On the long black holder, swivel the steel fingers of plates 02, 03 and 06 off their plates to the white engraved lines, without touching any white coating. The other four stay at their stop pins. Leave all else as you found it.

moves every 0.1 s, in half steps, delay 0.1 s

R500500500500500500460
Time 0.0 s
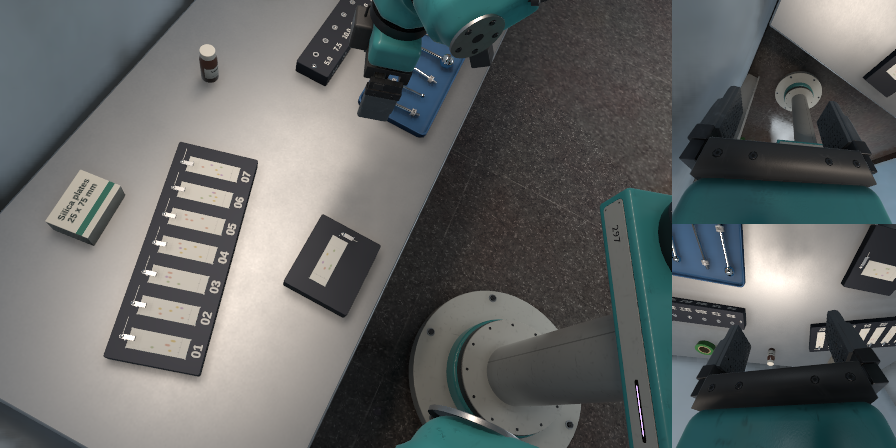C566 R539625350501600500491500400094 L524615221500600500509500600094

R491500493498506501460
R477502479497516503460
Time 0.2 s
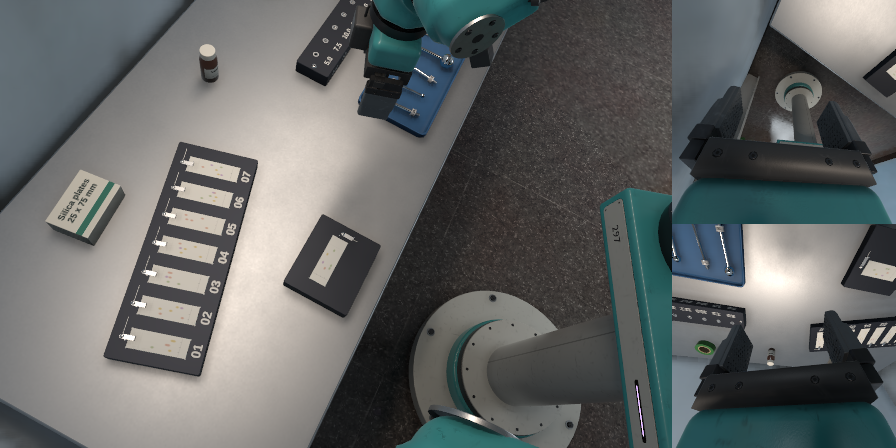C566 R539625350501600500490500400084 L524615221500600500509500600094

R451506454493532509460
R424510426488550513500
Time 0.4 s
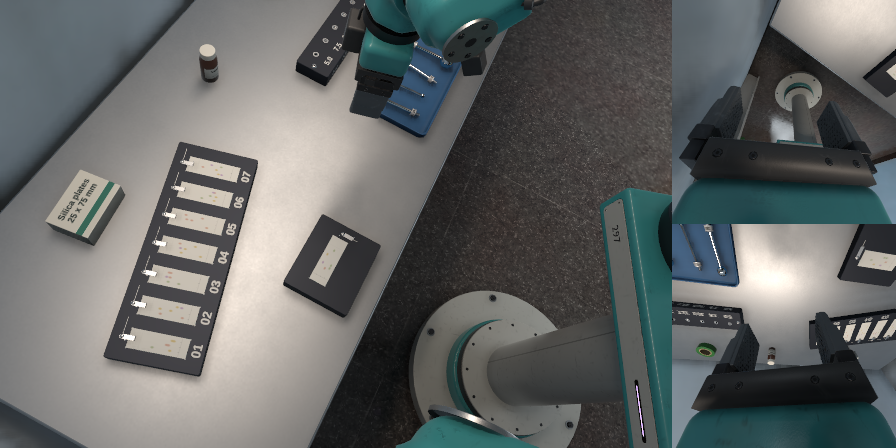C566 R536625347499600498482498402066 L524615221500600500509500600094

R402516406481568513500
R389518396475580513500
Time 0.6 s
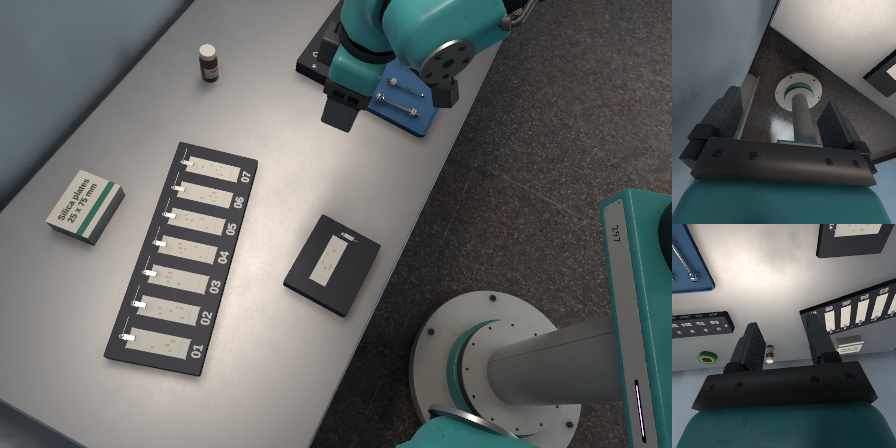C566 R526627338493600494462492408048 L524615221500600500509500600094

R385522391471586513500
R389526394466586512500
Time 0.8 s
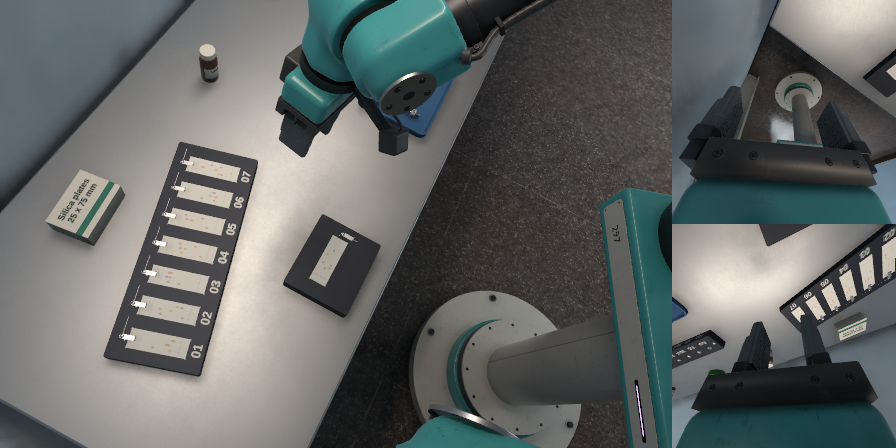C566 R514629327486598488436482425040 L524615221500600500509500600094

R395528400463586509500
R402530408460584506500
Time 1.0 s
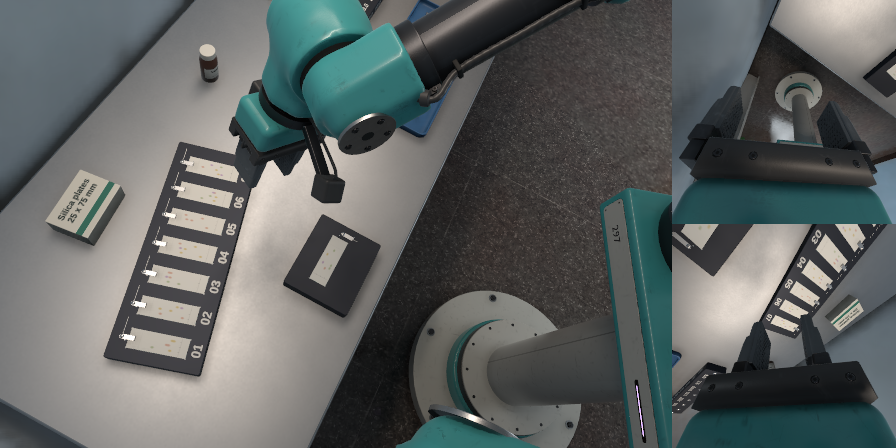C566 R502632316477596482417471452040 L524615221500600500509500600094

R406534411455584504500
R413536421452580503500
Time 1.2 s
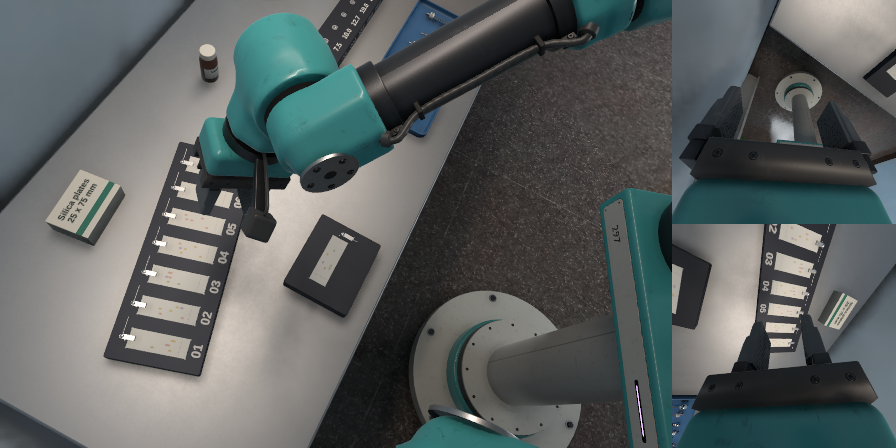C566 R492635306469592477407465485040 L524615221500600500509500600094

R419538425447578500500
R425542430444576499500
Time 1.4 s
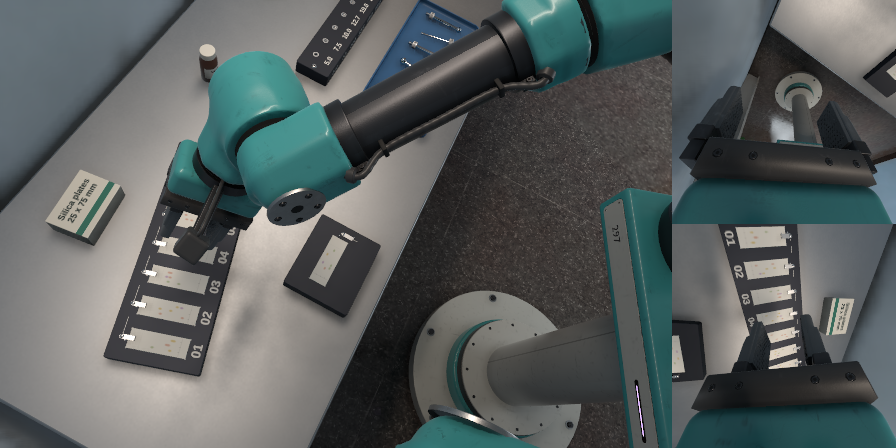C566 R483639297461587471408465519040 L524615221500600500509500600094

R436542441445568497500
R448538451451558495500
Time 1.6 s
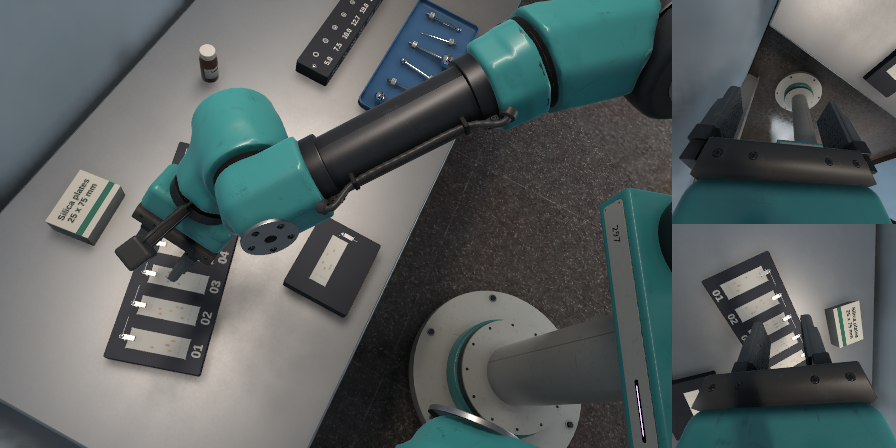C566 R475644290453581466417474550040 L524615221500600500509500600094

R460530466457546494500
R471526474464536496500
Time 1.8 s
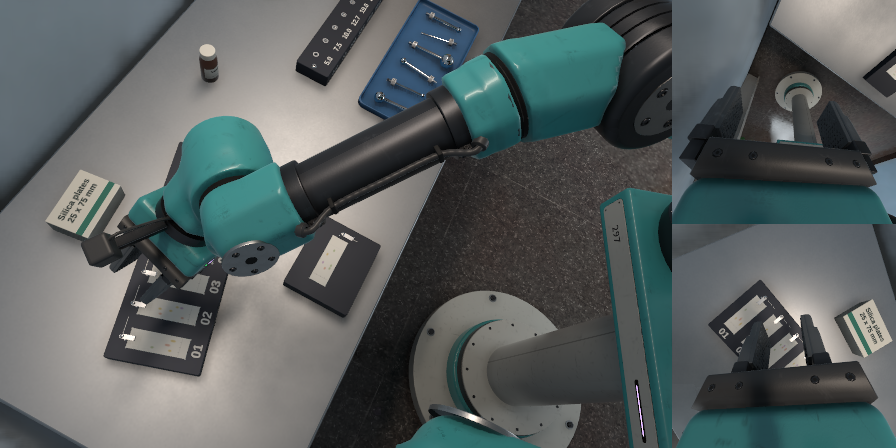C566 R470648285448576462429486569040 L524615221500600500509500600094

R479518484475526496500
R488512490484516497500
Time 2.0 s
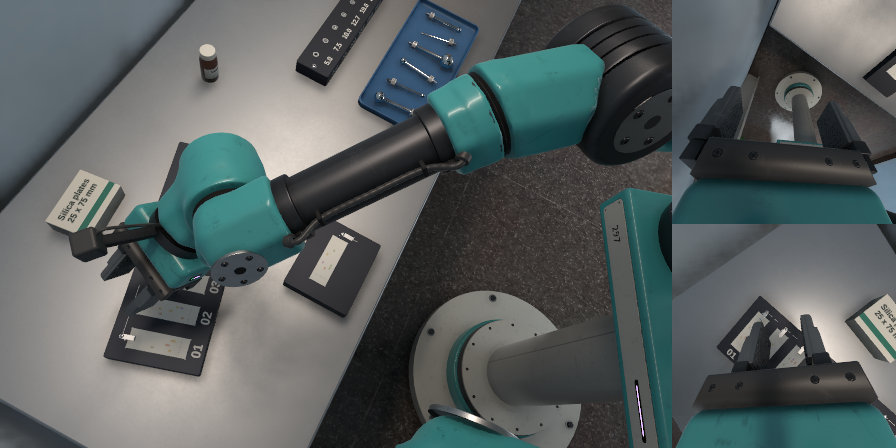C566 R467650283444573460438496578040 L524615221500600500509500600094

R493506494
R499502498496502501500
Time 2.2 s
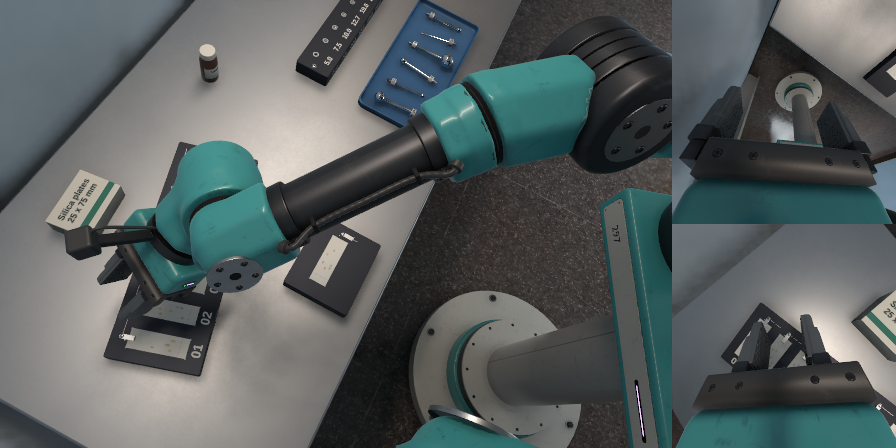C566 R466651282443571459442500581040 L524615221500600500509500600094

hold
R501500502500500500500
